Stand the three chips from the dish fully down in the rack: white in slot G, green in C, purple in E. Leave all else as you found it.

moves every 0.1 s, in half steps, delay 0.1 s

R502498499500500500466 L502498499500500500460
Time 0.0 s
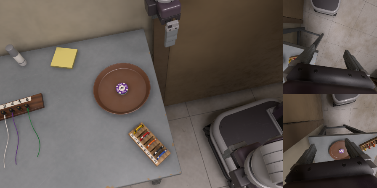C565 R507640365501600500531500405094e551529367 L546650266500600500531500405094e579531271

R495502493 L498498505503500503460
R484510485499500503500 L490496514508498505460
R468522472500500504500 L479492529515496511463
R451532457498500507500 L467488543522494517500
R439540446497500508500 L459486550528494522500
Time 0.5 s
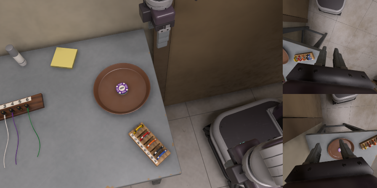C565 R502643361499600500531500405060e549533365 L543649271495600507532508406024e579531271

R430544441497500508500 L456484553531492525500
R428546440497500510500 L453482556533492524500
R430546439497500510500 L454480558533492526500
R433546442497500510500 L453480556533494526500
R437546447497500510500 L455480556533494526500
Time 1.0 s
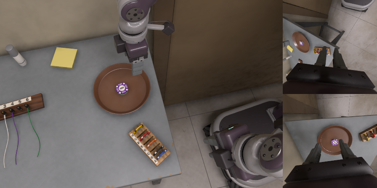C565 R483655346494600498531500405060e540551357 L531646285474591531534539415024e582534272

R452550458497500508500 L455478556533492526500
R471552475 L455478556533492526500
R485546489498500505500 L455478556531492525500
R494538496 L457478555531492525500
R499526498 L457476555533492526500
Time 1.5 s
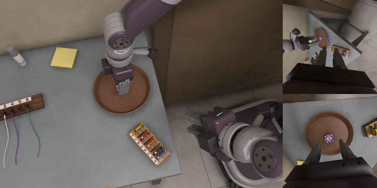C565 R474669339490599496531500405060e536573353 L518641301452570553527570433024e585544274

R502512499 L457476555533492526500
L458478552531494525500
L461478549531494525500
L468480540527494520500
L479486529521494516500
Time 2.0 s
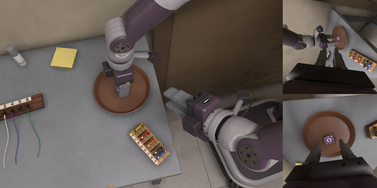C565 R474671339489599496531500405060e536575353 L507636313438545565515587454024e584553277

L487490518512496510500
hold
hold
hold
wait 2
R504496500 L504496500
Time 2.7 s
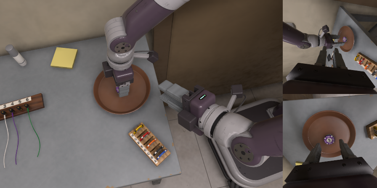C565 R473671339489599496531500405060e536575353 L505635316434537566511591461024e583557279

hold
hold
R504496499
hold
R502500499500500500485
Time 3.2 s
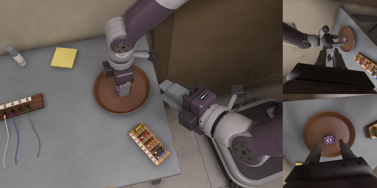C565 R474671339489599496531500405060e536574353 L505634316434537566511591461024e583557279

R500508500
R500516500
R500520500
R499520498
R500516500
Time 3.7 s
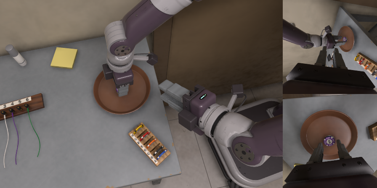C565 R473675339489599496531500405045e536579353 L505634316434537566512591461024e583557279

R502510499
R502506499
hold
hold
R504498500
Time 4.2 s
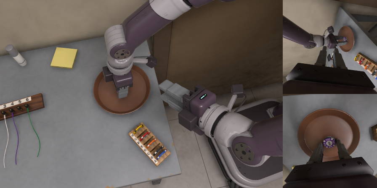C565 R473677338489599496531500405045e537583353 L505634316434537566511591461024e583557279

hold
hold
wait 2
R503498501500500500491
hold
hold
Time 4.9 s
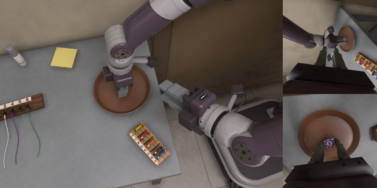C565 R473677339489599496531500405038e537583353 L505634316434537566511591461024e583557279

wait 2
R504498499501500502497
R504496499
R504490499
R502478499
R504460499499502498500
